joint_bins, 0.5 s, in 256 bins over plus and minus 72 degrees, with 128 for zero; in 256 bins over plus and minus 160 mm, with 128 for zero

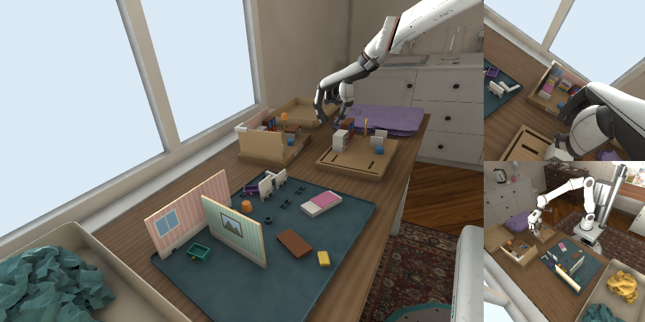R joints 41 6 108 30 46 -77, 572 -286 160, 9 1 -100, 100 -4 8, 24, tips 21 44 177, 34 89 178, 9 89 178, -14 57 94, -30 55 85. Torso joints 357. Base. Camera 267 529 486, 60 -65 -47, -78 -61 -14

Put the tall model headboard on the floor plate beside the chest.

100 121 139 110 108 174 29 128 128 128 128 126 128 128 127 128 127 128 128 128 129 128 128 128 128 128
